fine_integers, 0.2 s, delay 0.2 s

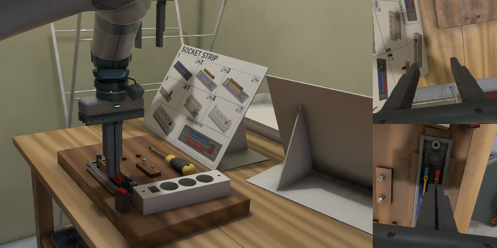R 519 -142 66, 0 0 -100, -99 -14 0, 2. L 720 162 294, 0 0 -100, -99 -12 0, 56. Base. Camera 276 -952 463, 44 84 -32, 89 -45 5
51941,-14214,6622,23666,-20651,81,181,72030,16246,29351,-23447,20865,-40,5619,0,0,0

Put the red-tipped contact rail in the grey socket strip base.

51917,-14280,6079,23666,-20651,87,0,72018,16278,29360,-23453,20870,-52,5619,-1,8,3
